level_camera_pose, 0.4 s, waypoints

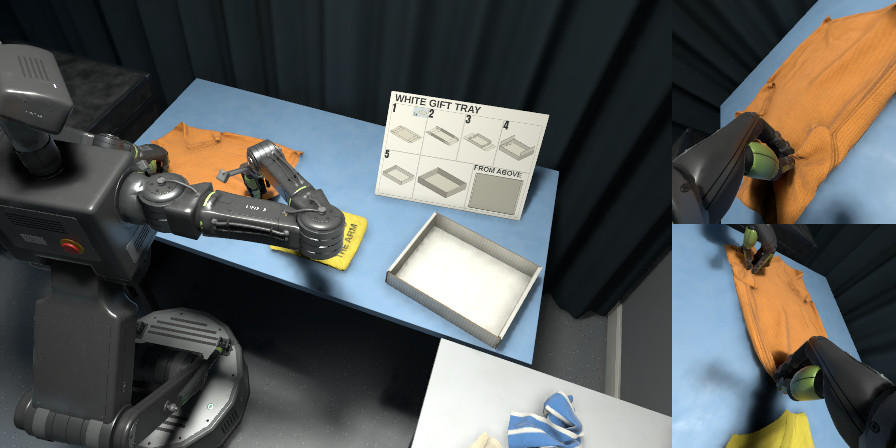R -207 1011 921, 8 99 -8, -49 11 86, 0, tips 12 43 124, 21 50 125, 1 52 126, -12 47 122, -27 49 109. L -502 1074 1049, 3 100 4, -55 5 -83, 0, tips 15 -37 125, 22 -51 126, 5 -50 125, -12 -47 122, -27 -49 109. Base. Camera 1892, 1 78 63, 100 -1 0
R448753480508599492451511586000t500500500i500500500m500500500r500500500l500500500 L374768512503600504445505417000t500500500i500500500m500500500r500500500l500500500 B500500500

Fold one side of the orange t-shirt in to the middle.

Rt508535481i497480490m504488493 Lt505461480i497522489m500510494
